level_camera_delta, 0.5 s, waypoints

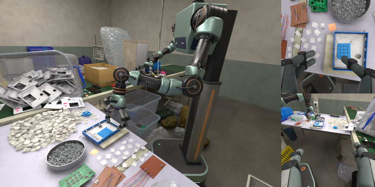R 27 244 1107, -49 46 -74, -85 -9 51, 126, tips 0 -75 146, 12 74 147, -12 74 147. L -105 370 527, -12 97 -23, -80 5 60, 63, tips 0 41 140, 12 -40 141, -12 -39 141. Camera 1194, 2 37 93, 100 -5 0

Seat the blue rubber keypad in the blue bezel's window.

R500500500500500500500 L456532535508494466500t500500500i500501500m500500500
